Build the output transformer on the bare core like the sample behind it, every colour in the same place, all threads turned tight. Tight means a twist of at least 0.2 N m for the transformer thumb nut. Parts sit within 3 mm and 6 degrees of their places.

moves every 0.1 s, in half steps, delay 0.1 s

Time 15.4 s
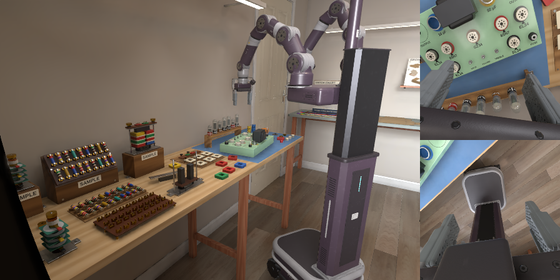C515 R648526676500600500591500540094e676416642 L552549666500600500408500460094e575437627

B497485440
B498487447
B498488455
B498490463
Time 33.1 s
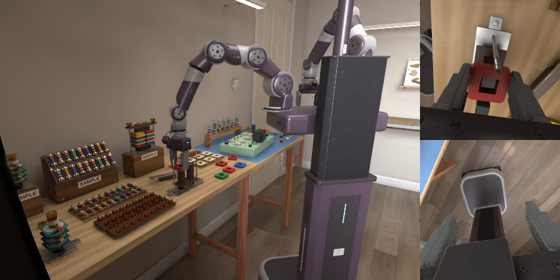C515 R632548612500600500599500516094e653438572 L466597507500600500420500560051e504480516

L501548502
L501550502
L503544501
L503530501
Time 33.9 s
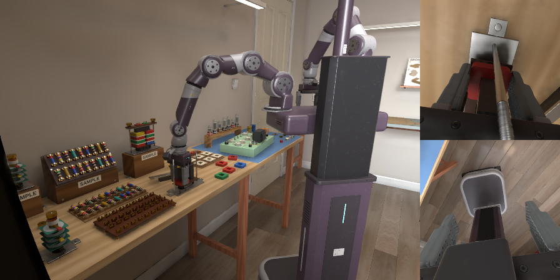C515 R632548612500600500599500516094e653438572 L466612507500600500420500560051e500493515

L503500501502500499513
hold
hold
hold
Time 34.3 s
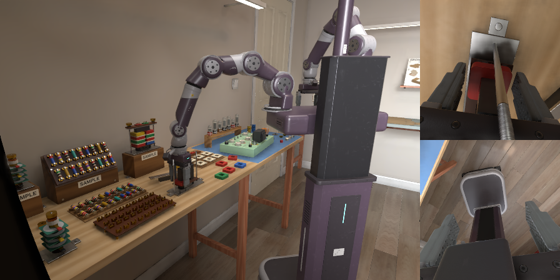C515 R632548612500600500599500516094e653438572 L467613507500600500420500560064e500494515

L502494499
L502480499
L502462499
L502438499
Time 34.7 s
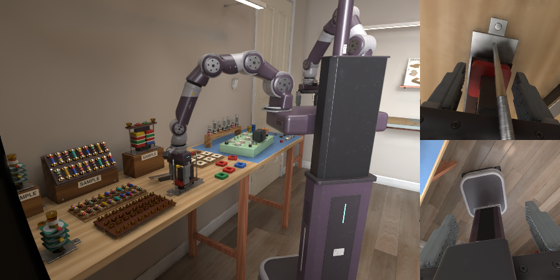C515 R632548612500600500599500516094e653438572 L467611507500600501420500560064e500492515

L502418499
L503404501
L504400503
L512412510
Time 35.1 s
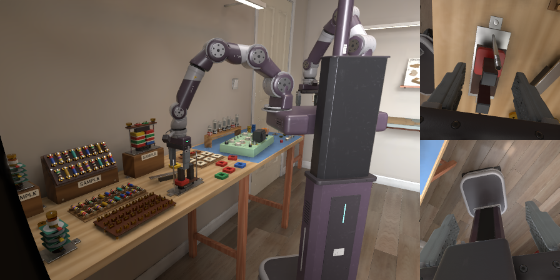C515 R632548612500600500599500516094e653438572 L467592507499600500420499560064e505479516

L525432523
L546464544500498500500
L563494560
L572512569501498497500
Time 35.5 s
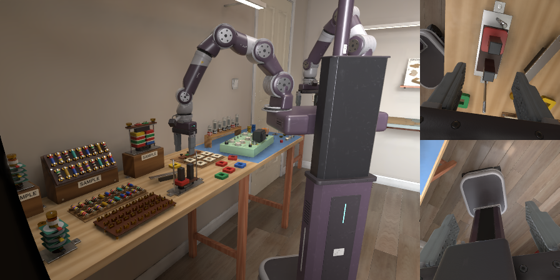C515 R632548612500600500599500516094e653438572 L474580514499600500419499559064e512465520

L575520574501496497500
L575524574
L577528574
L579528573502498499500
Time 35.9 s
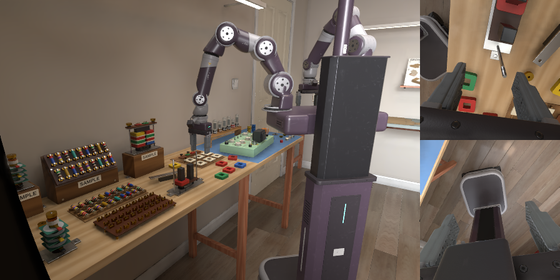C515 R632548612500600500599500516094e653438572 L489585530500600500418500558064e516462529

L576528572
L576528572502498499500
L576528572500496500500
L573526571
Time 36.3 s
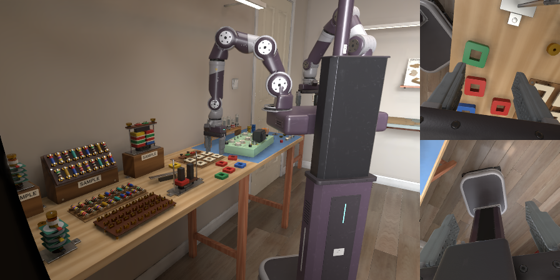C515 R632548612500600500599500516094e653438572 L506592546500600500417500556064e517465541

L571526572
L574526573502498499500
L574526573
L569530571502498499500
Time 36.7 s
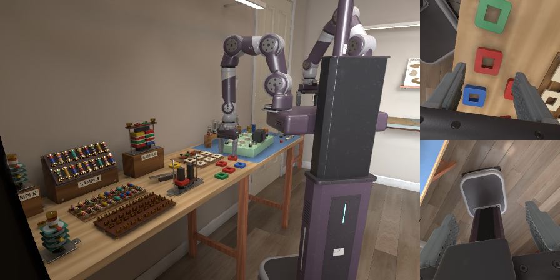C515 R632548612500600500599500516094e653438572 L522599561499600500416500555064e528471556

L565534568502498499500
L553544556
L538552541504498498500
L524544526
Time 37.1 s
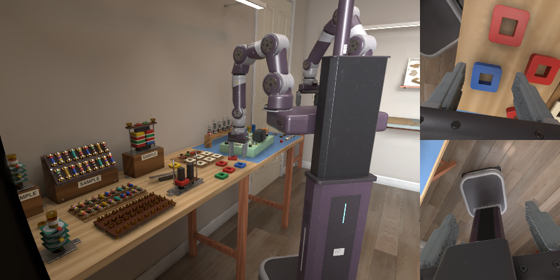C515 R632548613500600500599500516094e653438572 L535608574500600499416500554064e540479568

L512528514
L504514504
hold
hold
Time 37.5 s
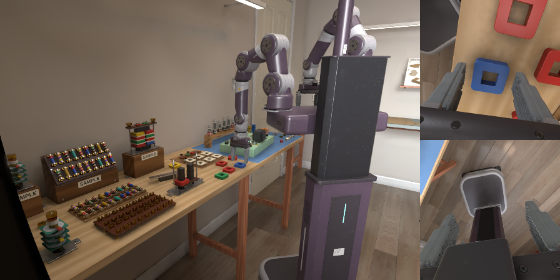C515 R632548612500600500599500516094e653438572 L538614577500600500415500553064e544487569

hold
L500500500
L501504502498502501500
L501506502498504501500
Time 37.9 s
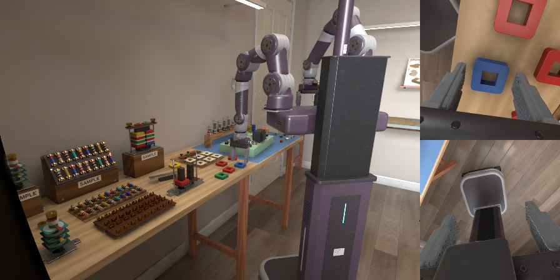C515 R632548612500600500599500516094e653438572 L538614577500600501415500553064e544487569

L500508504
L500508504
L501508502
L502508499
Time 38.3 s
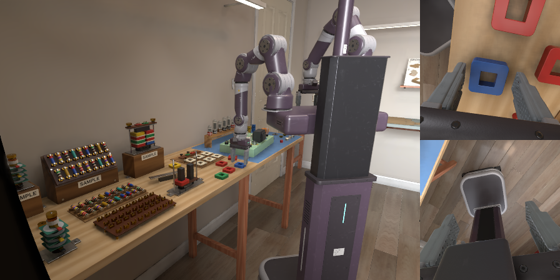C515 R632548612500600500599500516094e653438572 L538616578500600500416500554064e543489571

L500508500
L499510498
L501510497
L501508497
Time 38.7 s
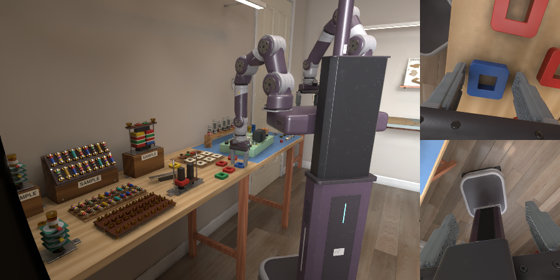C515 R632548612500600500599500516094e653438572 L537619578500600500416500554064e543491571

L502504499
hold
hold
L500498500500500500477
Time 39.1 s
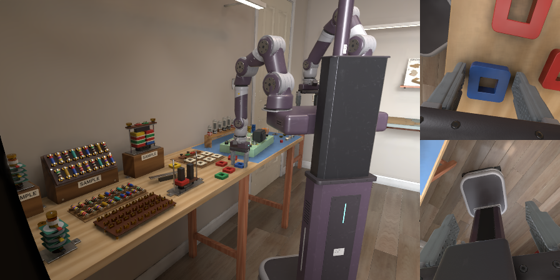C515 R632548612500600500599500516094e653438572 L538620578500600500416500554064e543493571

hold
hold
hold
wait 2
L501482497
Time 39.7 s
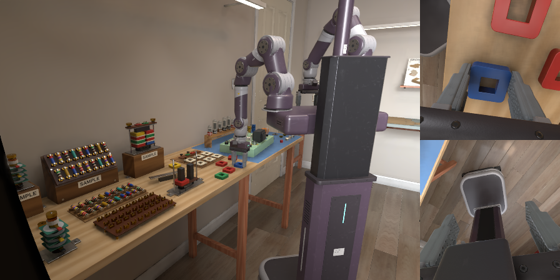C515 R632548612500600500599500516094e653438572 L537620578500600500416500554051e543493571

L500464496
L491446487
L478434473
L461434457500502500500
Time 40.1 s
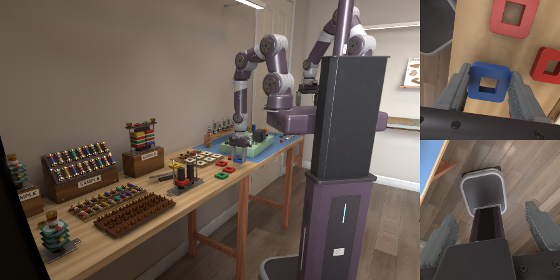C515 R632548613500600500599500516094e653438572 L536611577500600500416500554051e542486570

L445442443
L438446435498502501500
L438448433498502501500
L438450435498502501500
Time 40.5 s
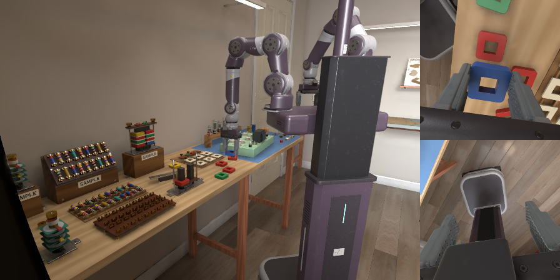C515 R632548612500600500599500516094e653438572 L523598564500600501417500556051e534472559

L440450438498502501500
Re500502500 L451458446e434458466
L460468455498502501500
L463470458
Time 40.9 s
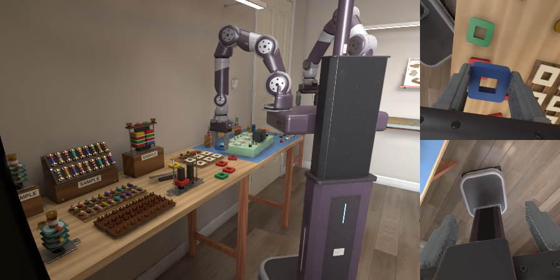C515 R632548612500600500599500516094e653438572 L510587552500600500418500557051e521461549

L457464454500502500500
L447456444
L439454436498502501500
L437460435498502501500
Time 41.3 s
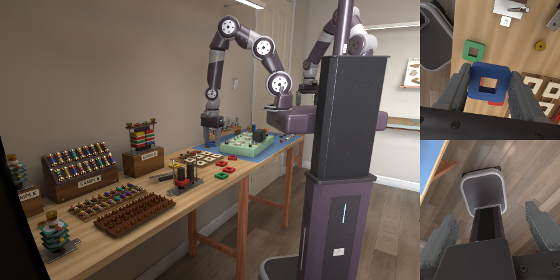C515 R632548612500600500599500516094e653438572 L499579541500600501418499558051e519455540

L440470438
L443480444500502500500
L447488448
L452494452498502501500
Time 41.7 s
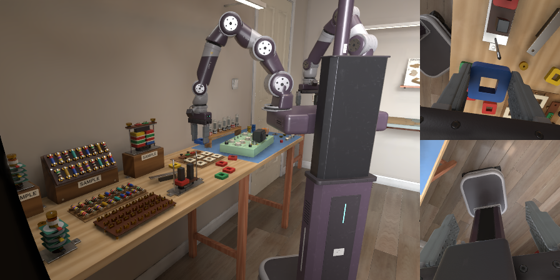C515 R632548612500600500599500516094e653438572 L487573530500600501419499559051e519453530

L455502455498502501500
L460512460498502501500
L471530472
L487550487
